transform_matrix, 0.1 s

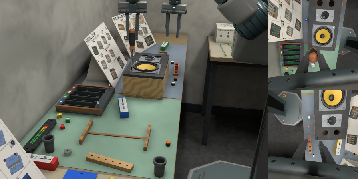R 463 -251 1031, 0 1 -100, 100 0 0, 46. L 587 55 1078, 1 0 -100, -93 -36 -1, 29. Base. Camera 97 1354 1451, 31 -85 -42, -94 -35 1
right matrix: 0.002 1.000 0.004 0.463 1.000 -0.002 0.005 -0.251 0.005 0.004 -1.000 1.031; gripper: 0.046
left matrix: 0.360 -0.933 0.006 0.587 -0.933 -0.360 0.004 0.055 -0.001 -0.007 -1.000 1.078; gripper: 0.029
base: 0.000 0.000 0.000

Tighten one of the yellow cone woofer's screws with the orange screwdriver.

right matrix: 0.002 1.000 0.002 0.465 1.000 -0.002 0.004 -0.250 0.004 0.002 -1.000 1.031
left matrix: -0.198 -0.980 -0.003 0.587 -0.980 0.198 0.000 0.056 0.000 0.003 -1.000 1.074; gripper: 0.000
